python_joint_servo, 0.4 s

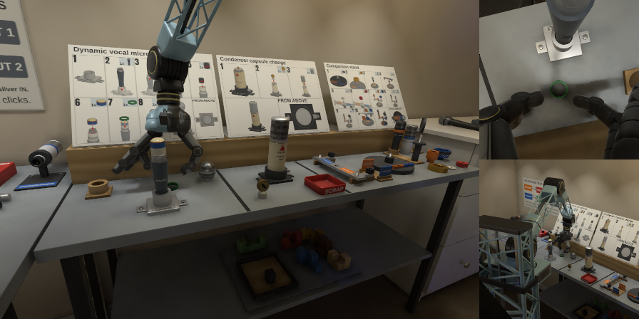R joints -4 56 4 83 6 52 -53, 780 121 45, -19 12 -98, 57 82 0, 48, tips 0 -38 162, 30 125 157, 0 33 161, -30 124 158. Torso joints 505. Camera 208 376 293, 71 -62 -33, -65 -76 3
arm.servo_j([-0.066, 0.973, 0.073, 1.441, 0.104, 0.903, -0.927])
arm.gripper.move(0.048)
arm.move_thumb(0.000, -0.038, 0.162)
arm.move_index(0.030, 0.125, 0.157)
arm.move_middle(0.000, 0.033, 0.161)
arm.move_ring(-0.030, 0.124, 0.158)
torso.move(0.505)

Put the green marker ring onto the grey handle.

arm.servo_j([-0.067, 0.972, 0.073, 1.442, 0.103, 0.900, -0.927])
arm.gripper.move(0.049)
arm.move_thumb(0.000, -0.038, 0.159)
arm.move_middle(0.000, 0.036, 0.161)
arm.move_ring(-0.030, 0.124, 0.156)
